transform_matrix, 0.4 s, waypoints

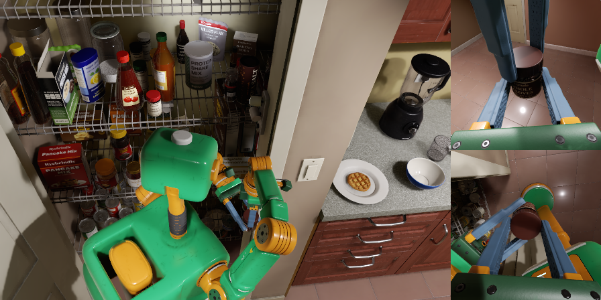R 283 -27 1238, 0 0 -100, -66 -75 0, 45. L 284 -29 1201, -4 -94 -33, -100 3 2, 43. Camera -189 -448 2213, 43 51 -74, 80 -60 5
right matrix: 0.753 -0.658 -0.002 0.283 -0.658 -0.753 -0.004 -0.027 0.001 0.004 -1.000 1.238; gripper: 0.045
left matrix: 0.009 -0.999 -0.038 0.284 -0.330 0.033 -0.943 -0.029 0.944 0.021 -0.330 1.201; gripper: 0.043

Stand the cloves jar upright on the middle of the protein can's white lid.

right matrix: 0.508 -0.861 -0.004 0.282 -0.861 -0.508 0.005 -0.026 -0.006 0.001 -1.000 1.238; gripper: 0.036
left matrix: 0.005 -0.999 -0.038 0.283 -0.322 0.034 -0.946 -0.030 0.947 0.017 -0.321 1.202; gripper: 0.034
